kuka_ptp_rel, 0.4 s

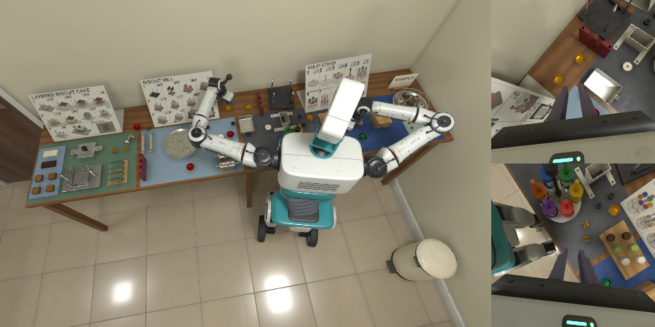R joints 127 54 -110 134 -69 72 10, 328 -150 993, 8 18 -98, 91 -42 0, 26. L joints 103 80 -97 91 -81 75 -17, 505 456 964, 33 -18 -93, -47 -88 0, 26. Torso joints 333. Base. Camera -494 247 2175, 45 6 -89, 10 -100 -2

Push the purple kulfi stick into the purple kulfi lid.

R: PTP_REL {A1 3.48, A2 10.69, A3 -2.50, A4 -0.94, A5 -0.85, A6 6.30, A7 0.10}
L: PTP_REL {A1 0.04, A2 -0.02, A3 0.02, A4 -0.01, A5 0.00, A6 0.07, A7 0.02}
